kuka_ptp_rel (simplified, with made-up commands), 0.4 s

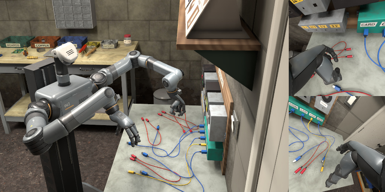R joints 79 58 -48 113 -113 95 -114, 503 -50 201, 0 0 -100, 100 0 0, 96, tips 17 -13 122, 29 106 123, 6 107 125, -18 107 121. L joints 74 100 -75 97 -88 80 -91, 516 392 102, -4 -41 -91, -28 -87 40, 9, tips 17 -28 108, 26 -64 109, 6 -44 75, -13 -40 67. Torso joints 566. Base. Camera 1257 -958 1002, -52 73 -45, 82 57 -3

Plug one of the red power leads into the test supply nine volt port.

L: PTP_REL {A1 -1.72, A2 0.39, A3 -0.31, A4 11.64, A5 -23.73, A6 -10.21, A7 6.32}
L: GRIP(9.2)
SET_base({forward 0.0, left 0.0, turn_left 0.05})
